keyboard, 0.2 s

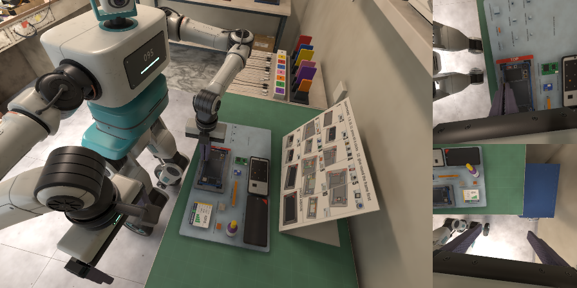R -154 491 134, 0 100 0, -35 0 -94, 128. L -1 657 489, 0 100 0, 98 0 -17, 4. Base. Camera 1505, 5 77 64, 100 -6 0

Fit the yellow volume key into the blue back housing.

L> f1 s1 z2
